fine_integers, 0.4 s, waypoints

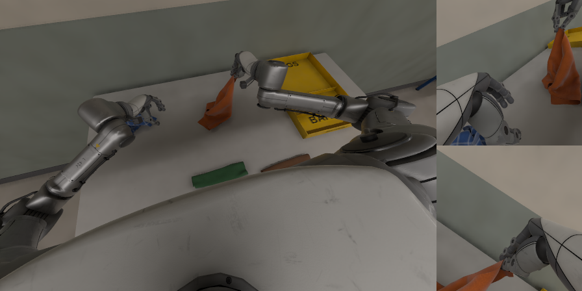R 634 -268 1017, 48 11 -87, 87 4 48, 0, tips 17 42 135, 26 53 135, 6 52 136, -11 47 60. L 559 99 958, 6 -28 -96, -90 41 -18, 49, tips 13 -18 134, 25 -83 136, 6 -84 135, -11 -44 71. Base. Camera 114 -20 1461, 41 -14 -90, -31 -95 0
63406,-26774,101744,19019,20439,5999,0,1702,4199,13537,2596,5252,13522,564,5174,13557,-1090,4669,6047,55907,9893,95757,16046,-25537,4130,4935,1321,-1792,13412,2522,-8335,13568,648,-8358,13522,-1076,-4351,7137,0,0,0

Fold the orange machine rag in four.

63111,-30886,98744,19002,20023,5989,81,1973,6339,12767,2249,4267,13129,544,4258,13031,-1089,4676,6049,55760,7836,95257,16380,-25935,3727,4916,1304,-1765,13406,2525,-8338,13565,656,-8359,13525,-1075,-4300,7096,-10,-68,-5
